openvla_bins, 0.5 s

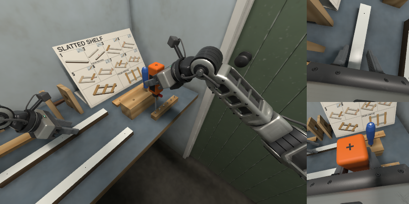R -2 -80 469, -61 6 79, 66 -51 55, 42. L -321 100 501, 37 30 88, 77 43 -47, 47. Base. Camera 456, 0 -74 -68

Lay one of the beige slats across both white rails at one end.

128 128 128 128 128 128 3 168 60 137 135 132 126 151 128 128 128
